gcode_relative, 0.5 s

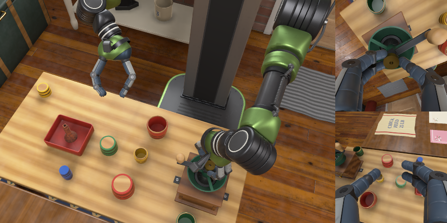R 504 -205 265, 79 21 -57, 26 -97 0, 38, tips 0 -28 145, 12 27 146, -12 27 147. L 599 108 204, 1 0 -100, -57 -82 0, 20, tips 0 21 145, 12 -15 147, -12 -16 146. Base. Camera 927 78 990, -49 -14 -86, -32 95 3

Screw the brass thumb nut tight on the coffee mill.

T1 G91 G1 X-0.4 Y0.0 Z0.2 A0.0 B0.0 C0.0 S37.7
T2 G91 G1 X-0.2 Y0.6 Z0.4 A-0.1 B-0.1 C58.0 S26.5
T2 M100 (thumb) 0.0 2.5 0.3
T2 M100 (index) 0.0 -4.4 0.4
T2 M100 (middle) 0.0 -4.4 0.3
